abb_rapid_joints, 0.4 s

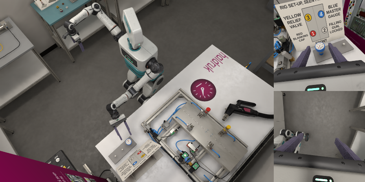R joints -6 124 20 93 -55 99 -167, 379 -442 263, 0 0 -100, 0 -100 0, 128. L joints 50 -11 14 80 110 90 46, 596 453 129, 20 82 -53, 97 -24 0, 72. Torso joints 315. Base. Camera 723 865 1740, -26 -36 -90, -74 67 -6
T_ROB_R: MoveAbsJ [-6.2,124.1,19.7,92.8,-55.1,98.5,-166.6], vmax, fine, tool0;
T_ROB_R: g_MoveTo 128.0;
T_ROB_L: MoveAbsJ [49.7,-10.9,13.6,79.6,109.9,89.6,45.9], vmax, fine, tool0;
T_ROB_L: g_MoveTo 71.7;
Set_torso [314.7];
Set_base [0.0,0.0,0.0];

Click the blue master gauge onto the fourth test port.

T_ROB_L: MoveAbsJ [48.1,-7.0,17.2,74.2,112.8,83.2,49.6], vmax, fine, tool0;
